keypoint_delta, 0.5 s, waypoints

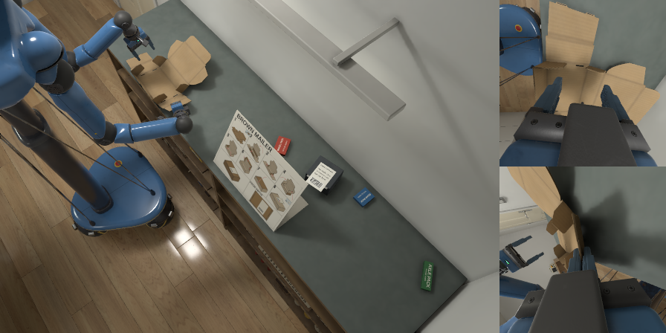R -374 1514 1084, -31 51 80, 21 86 -47, 7. L -529 1430 1337, 15 98 11, 78 -18 60, 76. Base. Camera 1574, -2 89 45, 100 2 0

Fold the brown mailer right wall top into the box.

R500509497501503498503491507 L530542527456527468455482465 B500500500
